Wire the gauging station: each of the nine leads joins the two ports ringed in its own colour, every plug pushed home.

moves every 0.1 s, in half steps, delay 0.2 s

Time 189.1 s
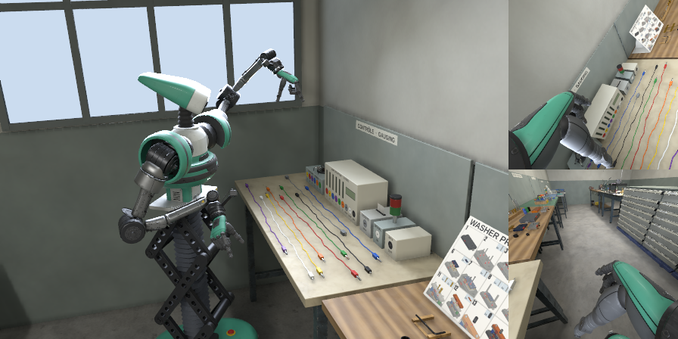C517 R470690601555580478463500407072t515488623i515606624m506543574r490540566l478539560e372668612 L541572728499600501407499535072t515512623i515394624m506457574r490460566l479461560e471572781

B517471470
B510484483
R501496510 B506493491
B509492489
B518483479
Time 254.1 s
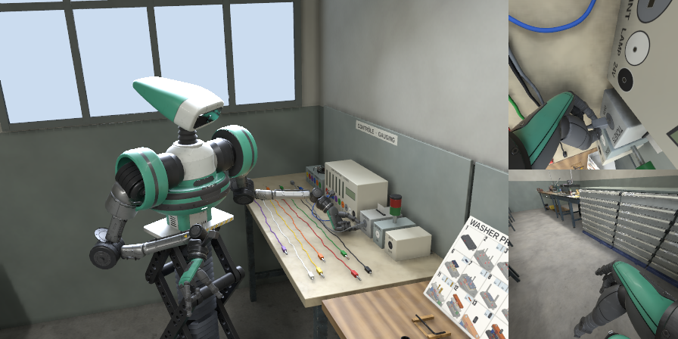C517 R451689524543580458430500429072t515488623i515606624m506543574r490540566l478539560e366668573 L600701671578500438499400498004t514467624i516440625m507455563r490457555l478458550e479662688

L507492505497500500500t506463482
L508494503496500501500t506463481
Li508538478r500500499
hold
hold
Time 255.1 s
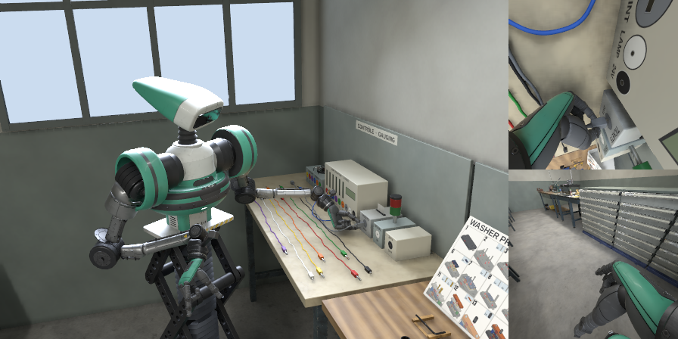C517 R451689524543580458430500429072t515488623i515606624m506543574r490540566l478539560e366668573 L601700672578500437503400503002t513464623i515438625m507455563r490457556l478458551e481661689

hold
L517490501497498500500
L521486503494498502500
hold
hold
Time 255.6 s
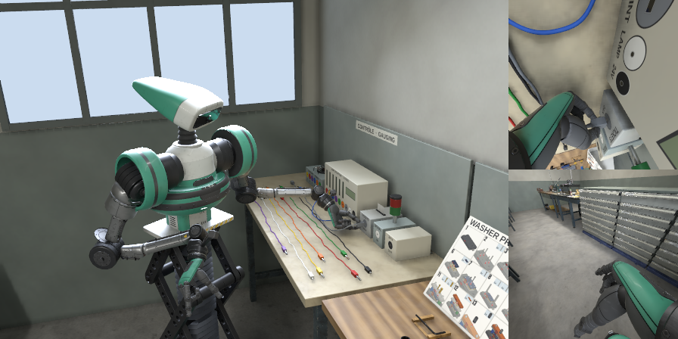C517 R451689524543580458430500429072t515488623i515606624m506543574r490540566l478539560e366668573 L601700672578501437506400506002t513463623i515438626m507455563r490457556l478458551e482661690

hold
L520488501497498500500
L524484503493498501500
hold
hold
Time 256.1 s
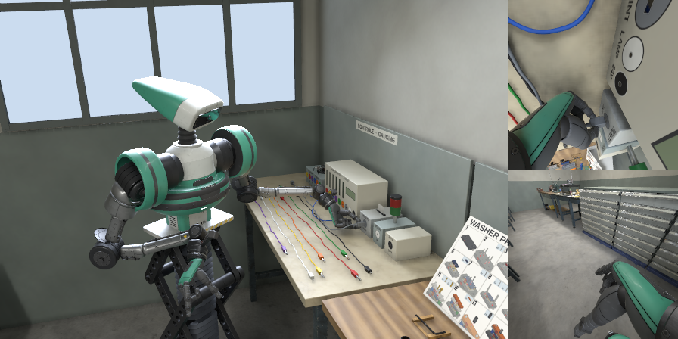C517 R451689524543580458430500429072t515488623i515606624m506543574r490540566l478539560e366668573 L602699672578501437508401508001t511461622i515435626m507455563r490457556l478458551e484660690

hold
L523488502499498498500t510464479i510548472
L525486502494498500500t510463478i511549471
L524486503i511550470
L523488502t512468480
hold
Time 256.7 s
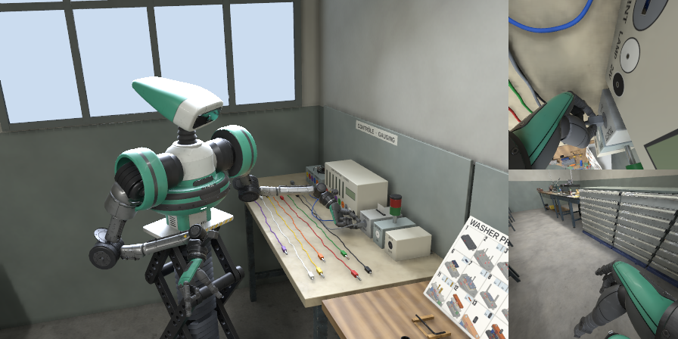C517 R450689524543580458430500429072t515488623i515606624m506543574r490540566l478539560e366668573 L603698673578501437511401511000t508455620i514430626m507455563r490457556l478458551e485660690

hold
L520486501497498497500t513472483i512555471
L524482503494500500500t512474484i511554473
L524482503t512475485i511553474
Lt512476486i511553475
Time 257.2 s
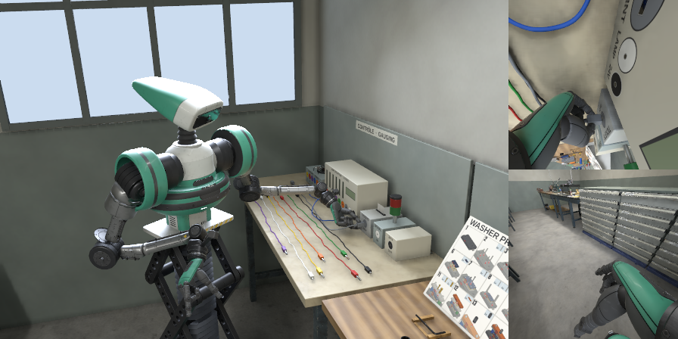C517 R451689524543580458430500429072t515488623i515606624m506543574r490540566l478539560e366668573 L603698673578502437512401512000t508453619i514427626m507455563r490457556l478458551e487659691

Lt512478487
hold
Lt511481490i510551479l500500499
L516486500t510487494i508544484m500499499
L511486498t510492497i507540488
L506488498t509494498i506537489
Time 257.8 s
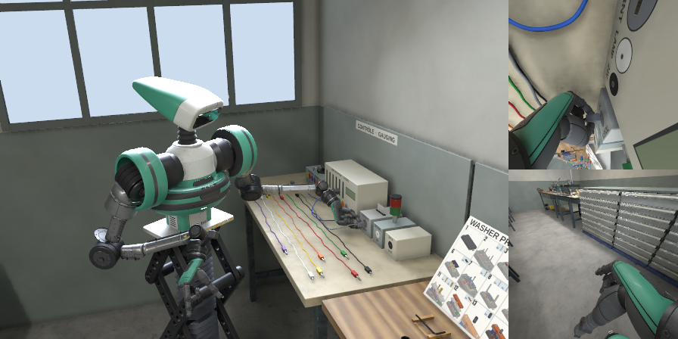C517 R451689524543580458430500429072t515488623i515606624m506543574r490540566l478539560e366668573 L604697673577502437513402513000t507452618i514426626m507455563r490457556l478458551e487659691

L502488496t508494498i505533491
L502488496t506491497i504529491
L500490497t504491497i503526492
L495492497i504524493
L492492497t502490496i504523493
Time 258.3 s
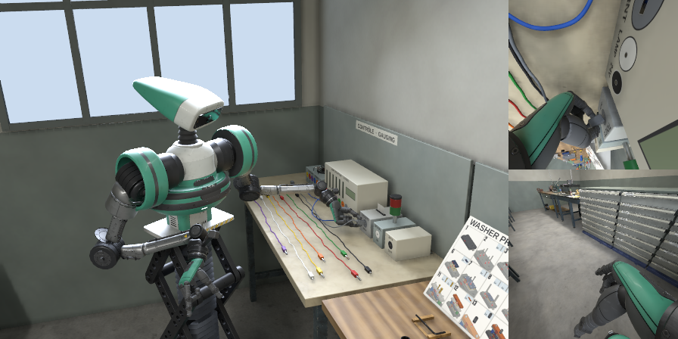C517 R451689524543580458430500429072t515488623i515606624m506543574r490540566l478539560e366668573 L602697673578501437512402513004t514463623i515433626m507454562r490457555l478458550e485660691

L489494496i504521494
L489496496t499490497
L487502498
L489502499
L492500499i501516495
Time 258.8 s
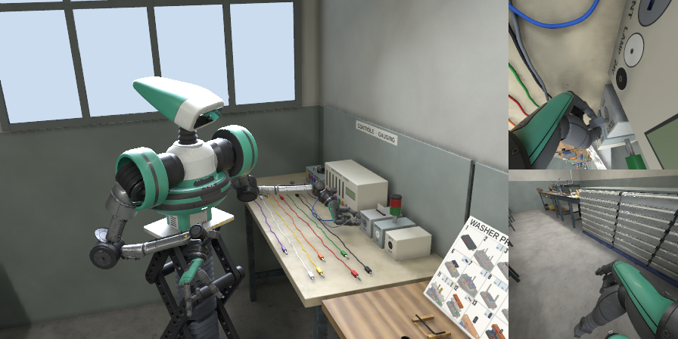C517 R451690524543580458430500429072t515488623i515606624m506543574r490540566l478539560e366668573 L600696672578500437511401513005t515467624i517439626m507454562r490457555l478458550e481660691

hold
hold
hold
Lt503484495i503518494
Lt503481494i503521492
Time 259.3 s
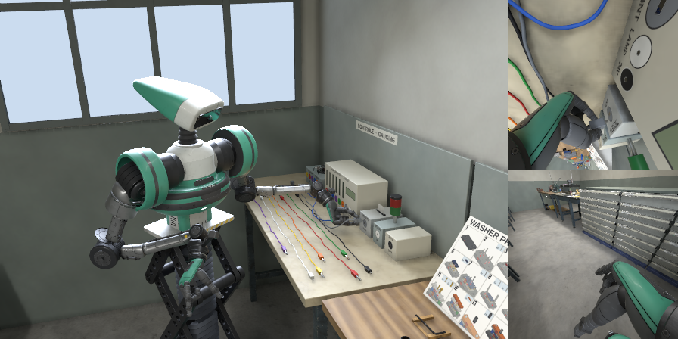C517 R451690524543580458430500429072t515488623i515606624m506543574r490540566l478539560e366668573 L599696672578500437511401514005t514467624i516439626m507454562r490457555l478458550e480660691

hold
hold
Lt504480493i504521492
L493500498
L478500496
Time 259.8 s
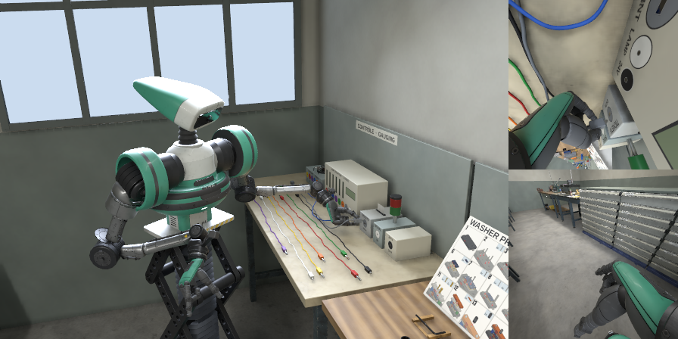C517 R451689524543580458430500429072t515488623i515606624m506543574r490540566l478539560e366668573 L598696672578500437511401514005t513467624i515440626m507454562r490457555l478458550e480660691

L461498494506500500500
L451498495517502501500
L452496497528504502500
L462494499535506501500
L473494499538506501500
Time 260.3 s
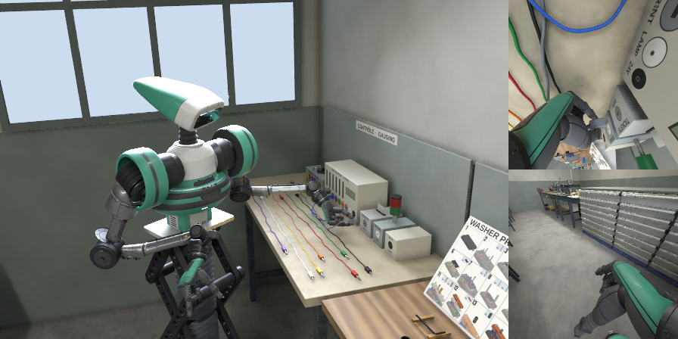C517 R451689524543580458430500429072t515488623i515606624m506543574r490540566l478539560e366668573 L592696671578503437511401508005t514467624i517439626m507454562r490457555l478458550e473660691

L480494501538506501500
L483494502538506501500
L481496503538506501500
L480496501539504503500
L480496501539504503500e491494505
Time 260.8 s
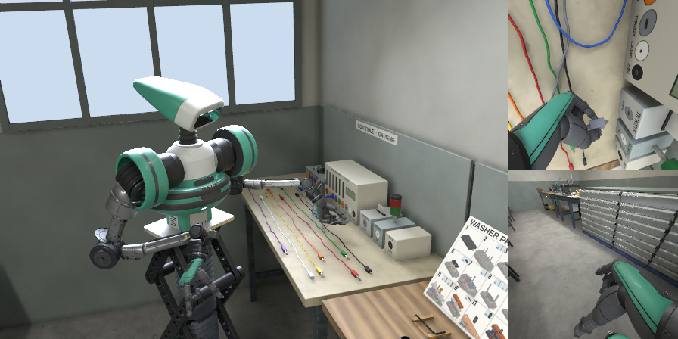C517 R451689524543580458430500429072t515488623i515606624m506543574r490540566l478539560e366668573 L584695671574527438511405472005t514467624i517439626m507454562r490457555l478458550e466652698

L481496503538506501500e492506494
L481496503537506503500e490518482
L480496501539504503500e493516482
L480496501539504503500e495506494
L480498501539506503500e495504494
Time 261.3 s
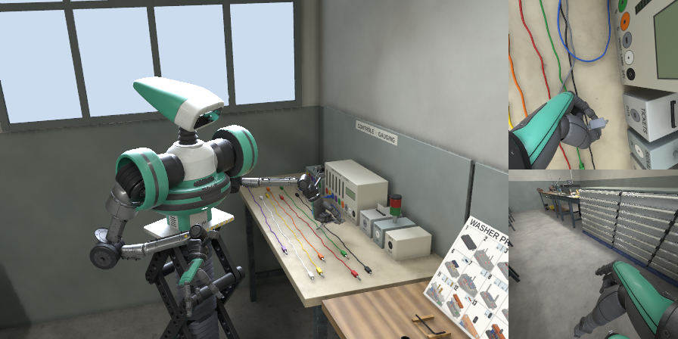C517 R451689524543580458430500429072t515488623i515606624m506543574r490540566l478539560e366668573 L578695672570548448511420441005t514467624i517439626m507454562r490457555l478458550e464653696

L480498501538506501500e493512485
L482498500538504501500e495510488
L481500503539504503500
L483502502539506503500e502502499
L482504500538506501500e495512485
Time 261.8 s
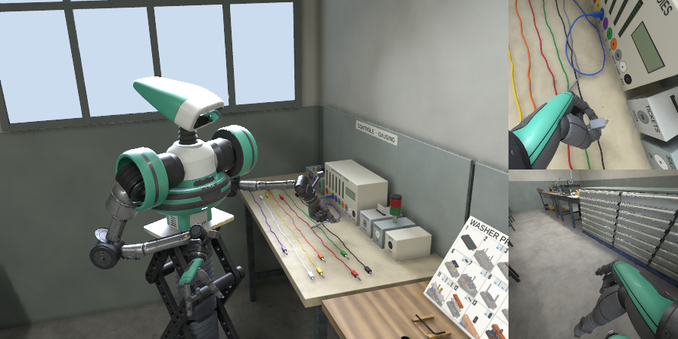C517 R451690524543580458430500429072t515488623i515606624m506543574r490540566l478539560e366668573 L573695673568565465508446416005t514467624i517439626m507454562r490457555l478458550e463655695

L483508499538506501500e497512487
L483510499539504503500e506504498
L486514499539504503500e514498507
L487520498538504501500
L490532501533504501500
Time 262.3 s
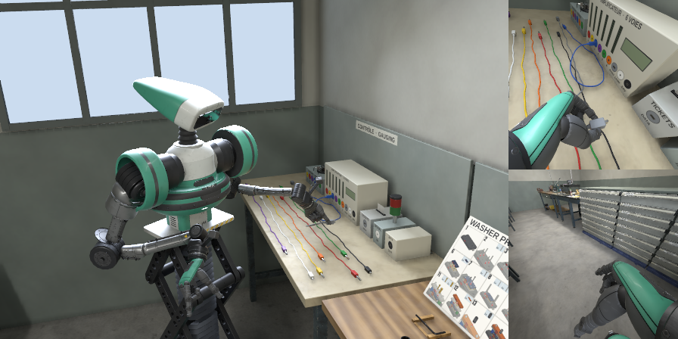C517 R451689524543580458430500429072t515488623i515606624m506543574r490540566l478539560e366668573 L568697674565575486504478402005t514467624i517439626m507454562r490457555l478458550e463656694

L493546498524504500500
L497548500514502501500e512506495
L497538500
L500522500501500502500
hold
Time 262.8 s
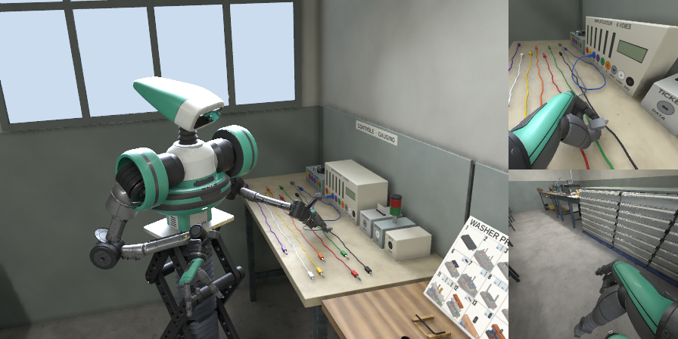C517 R451689524543580458430500429072t515488623i515606624m506543574r490540566l478539560e366668573 L566707674564577501501501400005t514467624i517439626m507454562r490457555l478458550e466657693

hold
hold
Lt503483495i502519493m500501501r500500501l500500501
Lt502493497i500509496m500501505r500500503l501502503
Lt501504500i498497499m499501507r500502507l501503505
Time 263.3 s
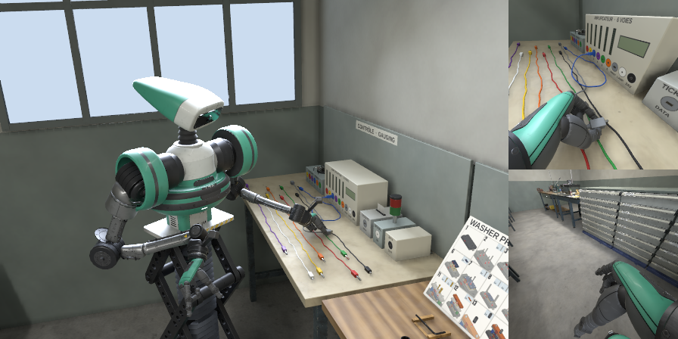C517 R451690524543580458430500429072t515488623i515606624m506543574r490540566l478539560e366668573 L566709674564577502501501400004t514466624i518439626m507455562r490457556l478458551e466657693

Lt500508500i498493499m499502509r500503508l501502507
Lt500508501i498494500m500501507r500502506
Lm500500505r500501503l500500503
Li499499500r500500502l500500502
Lt500502500
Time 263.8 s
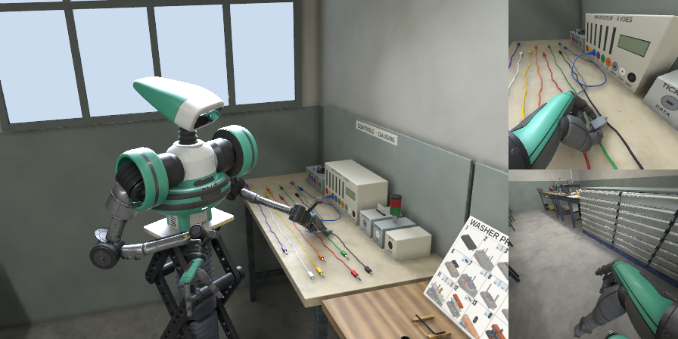C517 R451689524543580458430500429072t515488623i515606624m506543574r490540566l478539560e366668573 L566709674564577501501501400014t515474624i515432626m506457573r490460565l478461558e466658693

hold
hold
hold
L500500497500486500500
L499502496500472500500t499501500
L499502493500466500500t500499500
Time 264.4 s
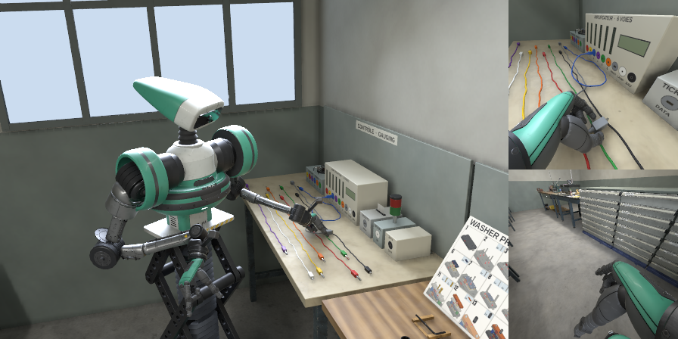C517 R451689524543580458430500429072t515488623i515606624m506543574r490540566l478539560e366668573 L566709674564577503505501400016t515475624i515432626m506457574r490460566l478461560e467659692

L501500492500468500500
L500500494500478500500t500499500e513526463
hold
hold
Lt500497500i500504500
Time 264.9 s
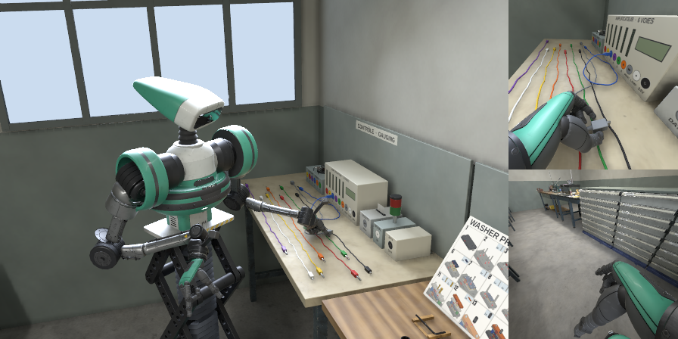C517 R451689524543580458430500429072t515488623i515606624m506543574r490540566l478539560e366668573 L566709674562577517526500404015t515475624i515432626m506456574r490460566l478461560e471666682

Lt500495500i500506500
hold
Lt500495500i501508500
Lt500496500i501507500
Lt500496500i501508500
